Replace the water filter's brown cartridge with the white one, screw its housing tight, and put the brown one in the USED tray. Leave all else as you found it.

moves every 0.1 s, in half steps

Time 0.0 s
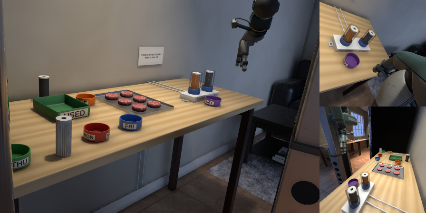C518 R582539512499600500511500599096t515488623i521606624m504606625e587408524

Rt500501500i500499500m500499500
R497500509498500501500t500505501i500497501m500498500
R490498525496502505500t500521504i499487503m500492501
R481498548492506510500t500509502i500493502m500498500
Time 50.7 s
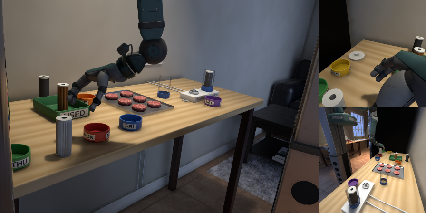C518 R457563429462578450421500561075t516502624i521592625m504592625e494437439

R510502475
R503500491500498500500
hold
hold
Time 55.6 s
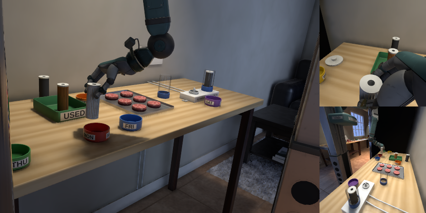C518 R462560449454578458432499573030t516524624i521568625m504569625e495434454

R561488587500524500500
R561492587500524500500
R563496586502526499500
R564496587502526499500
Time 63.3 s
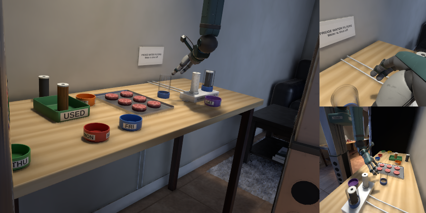C518 R528561573441576525539500592079t515500624i521592626m504595625e553436524

R459538514500494500500t500502500i500501500m500499500
R456540517500492500500t500508501i500495500m500498500
R458540516500492500500t500503500i500500499
R467532512t501509500i500496500m500496500
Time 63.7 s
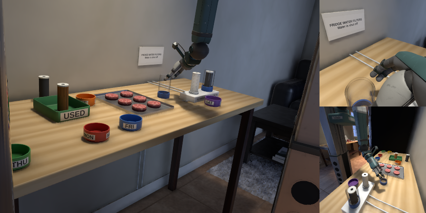C518 R519570576440577522534500594070t515505625i521590626m504592625e549445522

R477522508500496500500t500501500i500499500m500499500
R489510505t500497500i500500501m500499500
R497502502i500501500
hold
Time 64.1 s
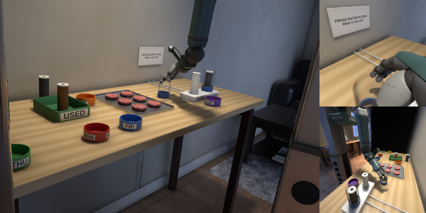C518 R516573577439577521532500595070t515505625i521590626m504590625e548448521

hold
Rt500503500i500497500m500495500
Ri500496500
R500500500m500495500
Rt500503500i500496500m500495500
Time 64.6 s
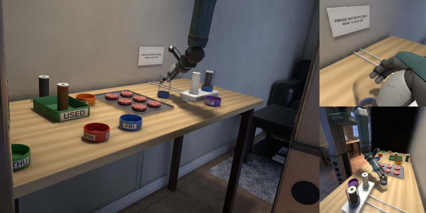C518 R516573577439577521532500595064t515507625i521586626m504586625e548448521

Rt500503500i500496500m500495500
Rt500503500i500496500m500495500
Rt500503500i500496500m500495500
Rt500504500i500495500m500495500
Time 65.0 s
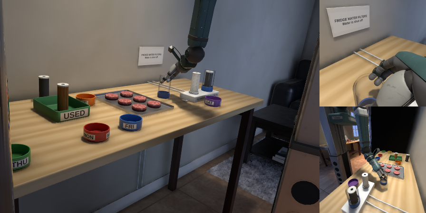C518 R516573577439577521532500595056t515510625i521582626m504580625e548449521

Ri500495500m500499500
Rt500499500i500495500
Ri500494500
Rt500508499i500495499m500496499
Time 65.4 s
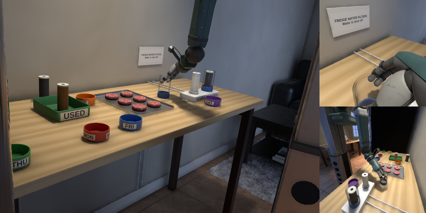C518 R516573577439577521532500595054t515509625i521577626m504579626e548449521

Rt501519498i500491498m500493498
Rt502527496i500487497m500491498
R500498500
R500490500t501526496i499485497m501490498
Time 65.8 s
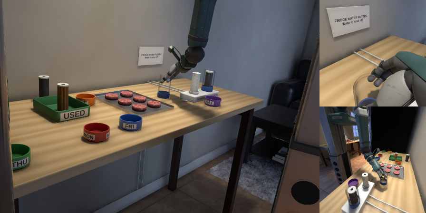C518 R516573577439577521532500595050t516512624i521576625m504578625e548448521

R500478500
R500466500
R500460500
R500464500
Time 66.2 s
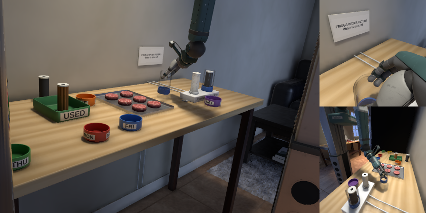C518 R516566577439577521532500595050t515512625i521576625m504577625e548442522

R498472501
R498484501
hold
hold
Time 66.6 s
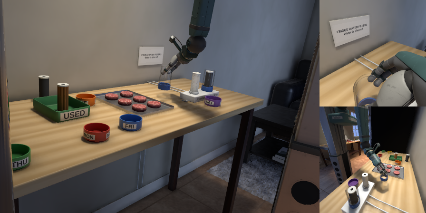C518 R516563577439577521532500595050t515512625i521576625m504577625e548438522

R507488500500502500500
R517474501500504500500
R530454502500506500500
R538440504500506500500
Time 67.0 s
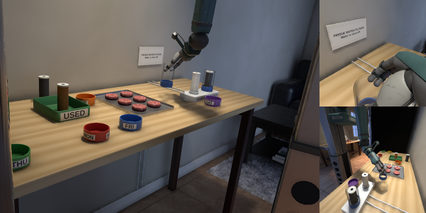C518 R520557577440577522534500594050t515512625i521576625m504577625e550433523

R547428506500508500500
R551422505500510500500
R555422505500510500500
R561426506499512498500
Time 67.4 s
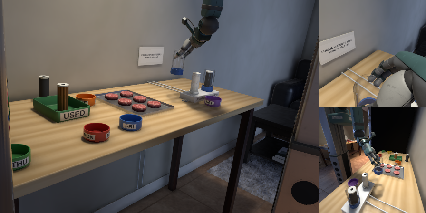C518 R530541579441577526541500591050t515512625i521576625m504577625e556416523

R572444508499514498500
R582462509500516500500
R582486509500516500500
R569504508500514500500
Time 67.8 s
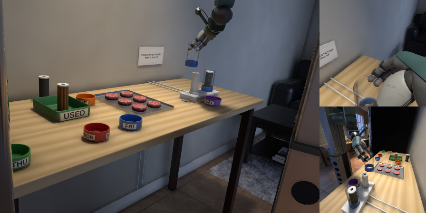C518 R547533580445577533551500586050t515512625i521576625m504577625e566408523

R543520503500508500500
R518526502
R506520501
R503508501500500500500
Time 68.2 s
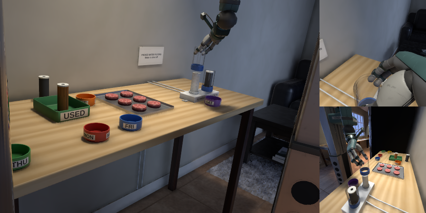C518 R552537581447577535554500584050t515512625i521576625m504577625e569412525

hold
hold
R500512500
R500528500
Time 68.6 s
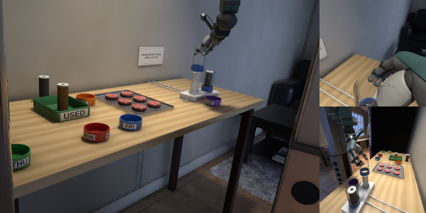C518 R553538581447577535554500584050t515512625i521576625m504577625e569413525

R500542500
R500550500
R500554500
R500556500
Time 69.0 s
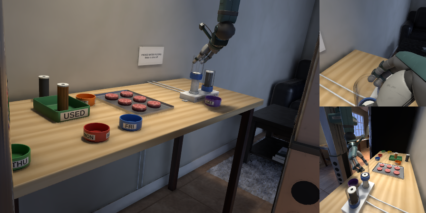C518 R552548581447577535554500584050t515512625i521576625m504577625e568423527

R502554499
R502552499
R502542499
R502532499
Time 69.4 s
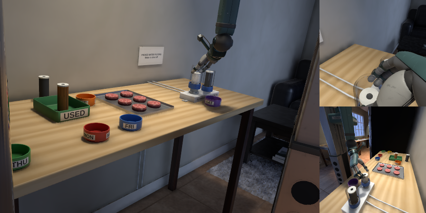C518 R552559581447577535554500584050t515512625i521576625m504577625e568433527

R502524499
R503518501t502525495m500490498
R503510501
hold
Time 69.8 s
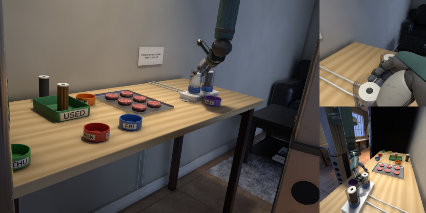C518 R552563581447577535554500584050t516512624i521576625m504577625e568437527

R501502497
hold
Rt500519497i500489498m500493498
Rt500506500i500496500m500498500
Rt500499500i500501500m500501500
Rt500497500i500503500m500503500
Rt500495500i499505500m500505500
Rt499485500i499519500m500518500
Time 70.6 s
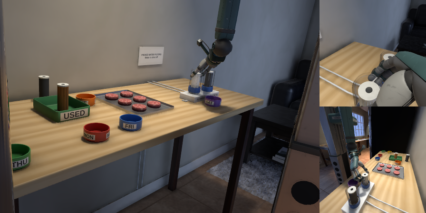C518 R553563581447577535554500584056t517508624i522579625m504580625e569438527

R500500500i499522499m500519500
Ri500515500m500513500
Rt499498500i500504500
hold
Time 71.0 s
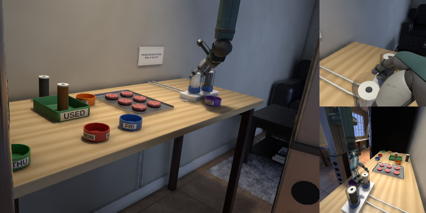C518 R553564581447577535554500584089t516495624i521599626m504598625e569438527

R500500500499498498500
R498498501494490487500
R498498504488478474500
R494496506479462456500
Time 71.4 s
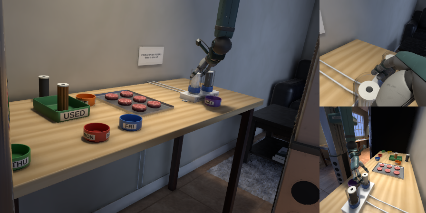C518 R553564581452583527548499588087t515495625i521598626m504598625e568435527

R493498507471444445500
R489498509468430440500
R488498508466422441500
R489500505464416445500
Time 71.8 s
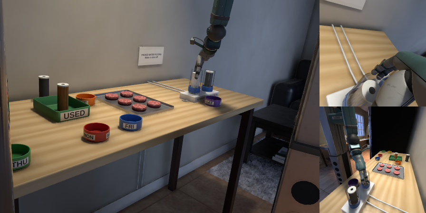C518 R552564581488599492502508600087t515496625i521598626m504598625e566428527

R491502504463412450500
R489504502463408457500
R488504500463406465500
R492504498463408472500
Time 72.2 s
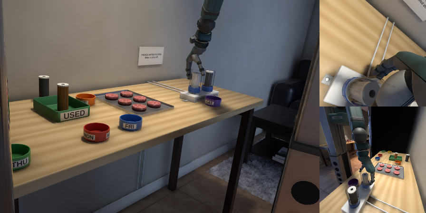C518 R552565581532591473449541576087t515496625i521598626m504598626e562433526

R493504497465416480500
R495502496471434488500
R498502497478454493500
R499502498489476498500
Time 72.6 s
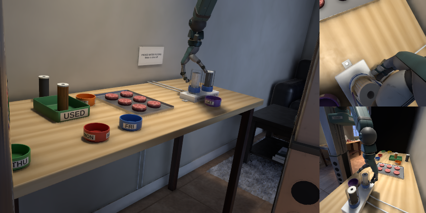C518 R551565581555580477427559533087t515496625i521598626m504598625e560444525

hold
hold
hold
Rt500504500i500496500m500495500
hold
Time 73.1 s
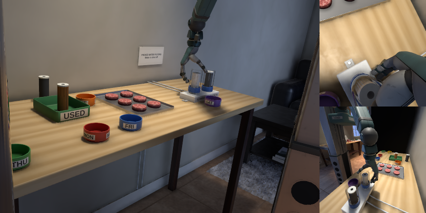C518 R551565581556580478426560529086t515496625i521597626m504597626e560445525

R500500500500502500500t500504500
Rt500504500i500497500m500495500
Rt500499500i500497500m500495500
Ri500497500m500495500
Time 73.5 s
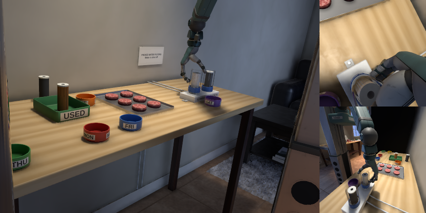C518 R551565581556580477426560530077t515500625i521592626m504590625e560445525

R500500500500502500500i500497500m500495500
Ri500497500m500501500
R502498499500502500500i500497500m500501500
R502498499500506500500t500503501i501500500m500499500
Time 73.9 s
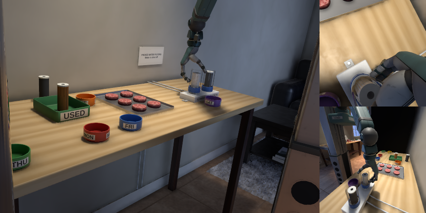C518 R551565581556580477426560531077t515498625i521590626m504590626e560445525

R501500502500522500500t500507501i500497500m500496500
R502500503500540500500i500497500
R505500504500564500500
R506502506500586500500t501506500i500497500
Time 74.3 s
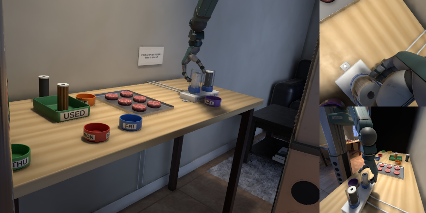C518 R551565581547580462438560551074t515501625i521590626m504589626e561446525

R509502506500600500500t501507500i500495500m500496499
R509500503500608500500t501509500i500494500m500495499
R511500502500610500500t501510500i499493500m500494499
R512500500500612500500t501512500i499492500m500492499
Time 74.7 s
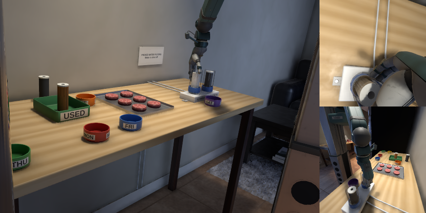C518 R552565582507580441491560580072t515502625i521589625m504589625e565446526

R509500496500612500500t502513500i499491500
R508500495497612499500t501514500i500490500m500491499
R507500493497612499500
R506500491498612501500
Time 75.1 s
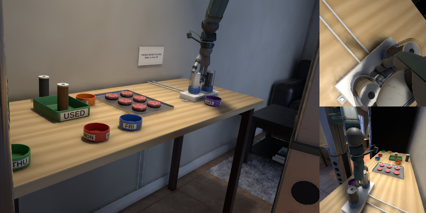C518 R552565581461580455552560561071t515503624i521589625m503589625e568439527

R505500490498610501500
R502502489497612499500
R500502488497612499500
R497500488497612499500
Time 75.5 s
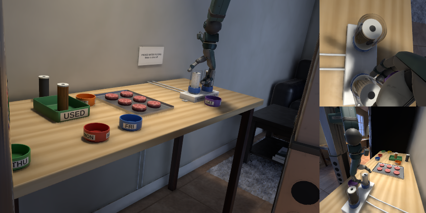C518 R553565581440580498580560504071t515503624i521589625m504589625e568433527

R492500488500612500500
R492500491500608500500
R491500494500596500500
R491500497500582500500
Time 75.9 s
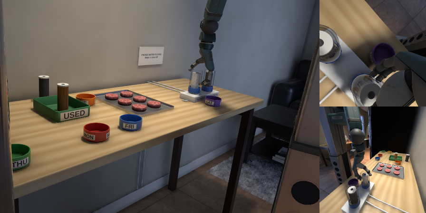C518 R553565580456580540559560446071t516503624i522589625m504589625e564431527

R492500498500560500500
R493500500502540499500
R496500500503520501500
hold
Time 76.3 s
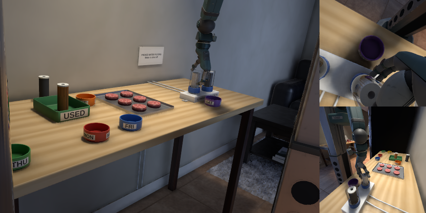C518 R552565580471580552539560430071t516503624i522589625m504588625e562431526

hold
Rt500510501i499492500m501493500
R497500502503496501500t500503500i500497500m500498500
R499500503503484501500t500499500i500501500m500501500
R500500504503470501500t500497500i500503500m500503500
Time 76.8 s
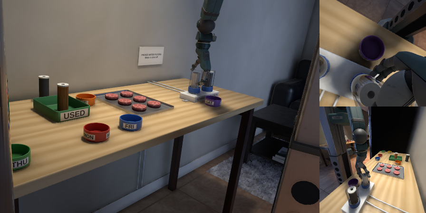C518 R552565580469580551542560432073t517502624i522590625m504589625e562431526

R502500506501446502500t499495500i500505500m500505500
R504500507500424500500t499494500i500507500m500508500
R505502508500404500500t499497500i499506500
R504502509501390502500i499503500m500503500
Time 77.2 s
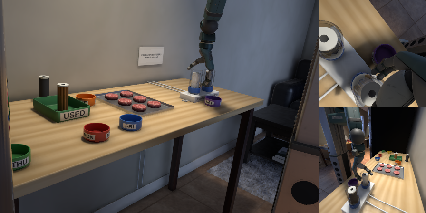C518 R552565581447580528570560462086t515496624i522598625m504597625e565432527

R502500511501384502500i499499500
R501500509500384500500t500501500i500498500
R498500508500384500500
R495500510500384500500
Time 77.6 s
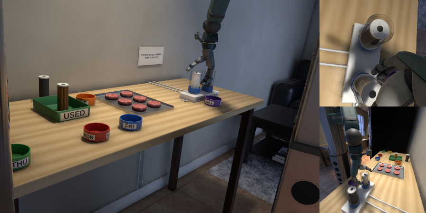C518 R552565581444580479575560528085t515497624i521597625m504597625e568436527

R494500509500384500500
R493498507501384502500
R492498505501384502500
R489500502500382500500
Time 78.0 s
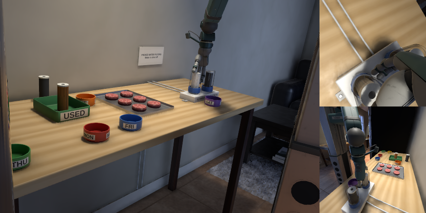C518 R552565581479580444528560575085t515497624i521597625m504597625e567443527

R488500500500384500500
R489500498500384500500
R491500497500384500500
R491500494500384500500
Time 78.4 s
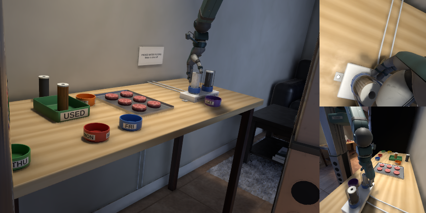C518 R552565581529580447462560570085t515497624i521597625m504597625e563448525

R493500493500384500500
R495500492500384500500
R496500491500382500500
R498500489500384500500
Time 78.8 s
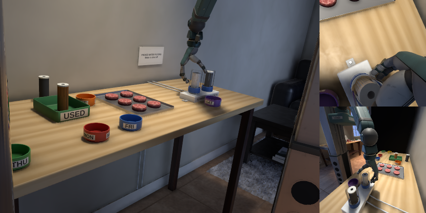C518 R552566581559580487422560517085t515497624i521597625m504597625e559445525

R500498488500384500500
R502500489500384500500
R506500491500384500500
R507500493500386500500
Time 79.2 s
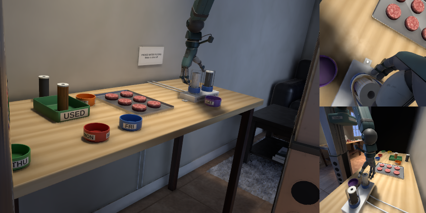C518 R552565581548580536436560453085t515497624i521597625m504597625e557437525

R507500493500400500500
R507498496500418500500
R505500497499440498500
R503500498499460498500
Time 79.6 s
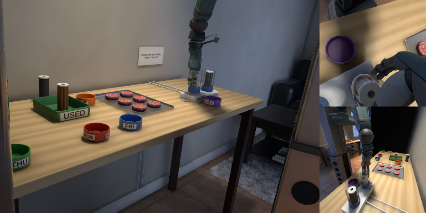C518 R552565580518580558476560424085t515497624i521597625m504597625e558433525

R502500499500480500500
hold
hold
Rt500505500i500494500m501494500
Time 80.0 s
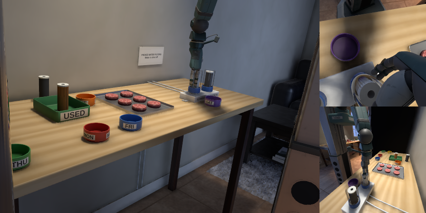C518 R552565580513580559482560422085t515497624i521597625m504597625e558433525

hold
R500500500500502500500t500505500i500494500m500495500
Ri500499500m500495500
R500500500500502500500t499500500m500495500
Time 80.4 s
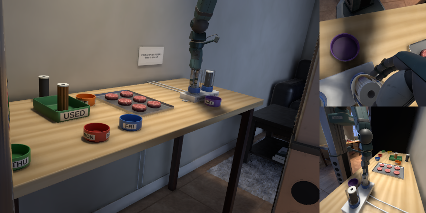C518 R552565580514580559482560422075t515501624i521592625m504590625e558433525

R498500501500506500500m500495500
R498500501500522500500t500508500i500493500m500499500
R497500502500540500500t501517501i500489501m500497500
R493500504500564500500t502523500i499485501m500494500
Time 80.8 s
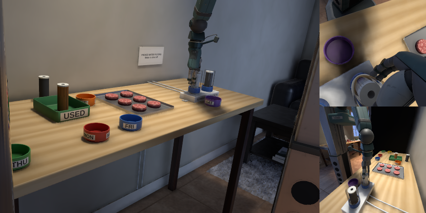C518 R552565580526580554466560428072t515503624i522590625m504590625e558434525

R492500505500586500500m500493500
R493502507500602500500t502521499i499485500m500492499
R494502509502610499500
R497502509503612501500
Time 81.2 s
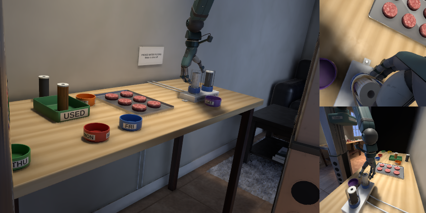C518 R551565581556580521426560470071t515504625i522590626m504590625e557439525

R498502511503614501500
R499502510502614499500
R502502511500614500500
R504502509500614500500
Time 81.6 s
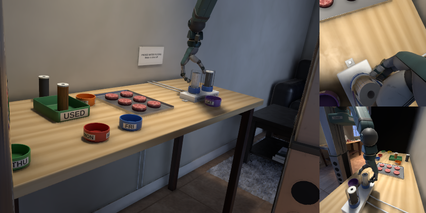C518 R552565581554580473429560536071t515504624i522590626m504589625e560446525

R505502508500614500500
R506502506500614500500
R508502505500614500500
R509502503500614500500
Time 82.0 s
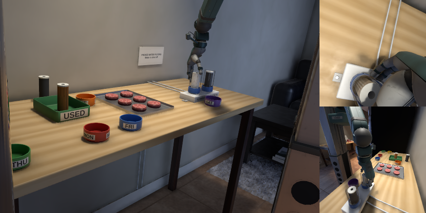C518 R552566581516581443479559578071t514504624i522589626m504589625e564447525

R510500501497614499500
R509502499497614499500t504521500m501493500
R509502496497614499500
R507502493497614499500
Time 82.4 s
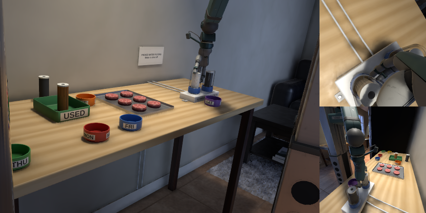C518 R552566581467580450543560568071t514504624i521589626m503589625e568442527

R505502492497614499500
R503502491497614499500
R501502490497614499500t505521499i498486500
R498502489497614499500
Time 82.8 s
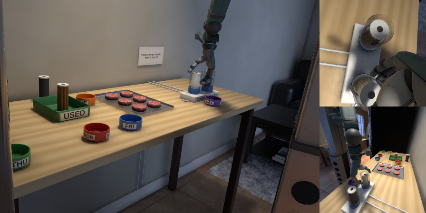C518 R553566581441580491579560513071t515504625i521590626m503589625e568435527

R496502491498614501500
R495502492500614500500
R493502493500612500500
R491502494500598500500
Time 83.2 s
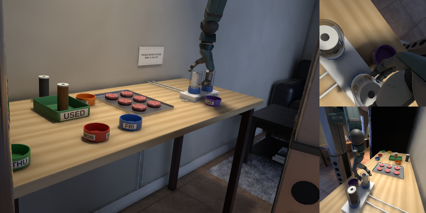C518 R552566580453580537563560451070t517505625i521590626m503589625e565432527

R493502497500582500500
R494502499502560499500t501520499
R496502500503540501500
R498502501503520501500
